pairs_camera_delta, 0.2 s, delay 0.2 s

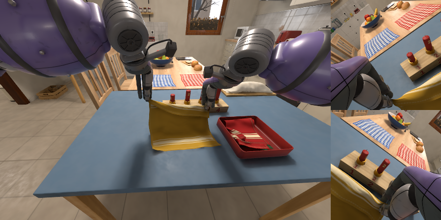R 155 -15 432, 0 82 57, -5 -57 82, 0, tips 16 42 123, 21 56 125, 4 55 125, -13 51 122. L -60 -49 399, 0 81 58, 6 58 -81, 0, tips 12 -37 125, 20 -49 125, 4 -46 124, -13 -47 122. Base. Camera 338, 0 -82 -57

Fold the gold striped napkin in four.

R: position x=-1 y=+3 z=+23 rotation rx=+0.2 ry=+0.0 rz=+0.0 thumb thumb_x=+1 thumb_y=+10 thumb_z=-3 index index_x=+0 index_y=-8 index_z=-3 middle middle_x=+0 middle_y=-3 middle_z=-1 ring ring_x=+0 ring_y=+0 ring_z=+0 | L: position x=+0 y=+3 z=+21 rotation rx=+0.1 ry=+0.0 rz=+0.0 thumb thumb_x=+4 thumb_y=-18 thumb_z=-6 index index_x=+0 index_y=+10 index_z=-4 middle middle_x=+0 middle_y=+1 middle_z=+0 | base forward=+0 left=+0 turn_left=+0.0
